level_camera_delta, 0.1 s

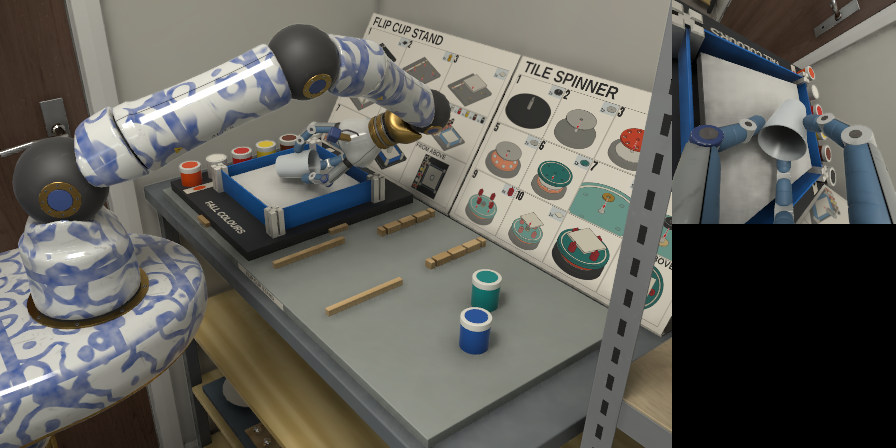R -63 536 1180, -82 49 30, 7 -43 90, 49, tips 0 -33 146, 29 16 146, -27 15 147. Base. Camera 644, -1 49 87, 100 3 0

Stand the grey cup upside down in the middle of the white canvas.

R505508505500500500485t500504499i495496498m505496499 B500500500
